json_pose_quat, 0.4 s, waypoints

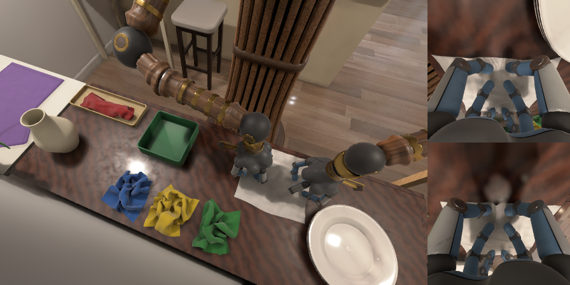R 511 94 20, -1 16 -99, -73 67 12, 42, tips 0 -33 176, 30 0 175, 0 29 175, -29 0 175. L 505 278 19, 1 -16 -99, 68 72 -11, 41, tips 0 33 176, 29 0 175, 0 -28 175, -28 0 175. Base. Camera 818 41 745, -44 -15 -88, -36 93 2
{"right": {"position": [0.511, 0.094, 0.020], "rotation": [0.027, -0.400, 0.913, 0.075], "gripper": 0.042, "thumb": [0.000, -0.033, 0.176], "index": [0.030, 0.000, 0.175], "middle": [0.000, 0.029, 0.175], "ring": [-0.029, 0.000, 0.175]}, "left": {"position": [0.505, 0.278, 0.019], "rotation": [0.034, 0.366, 0.927, -0.073], "gripper": 0.041, "thumb": [0.000, 0.033, 0.176], "index": [0.029, 0.000, 0.175], "middle": [0.000, -0.028, 0.175], "ring": [-0.028, 0.000, 0.175]}, "base": [0.000, 0.000, 0.000]}

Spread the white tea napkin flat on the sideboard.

{"right": {"position": [0.510, 0.091, 0.018], "rotation": [0.026, -0.400, 0.913, 0.076], "gripper": 0.034, "thumb": [0.000, -0.030, 0.176], "index": [0.025, 0.000, 0.175], "middle": [0.000, 0.024, 0.174], "ring": [-0.024, 0.000, 0.174]}, "left": {"position": [0.505, 0.281, 0.018], "rotation": [0.034, 0.364, 0.928, -0.074], "gripper": 0.027, "thumb": [0.000, 0.026, 0.175], "index": [0.020, 0.000, 0.173], "middle": [0.000, -0.020, 0.173], "ring": [-0.020, 0.000, 0.173]}, "base": [0.000, -0.001, 0.000]}
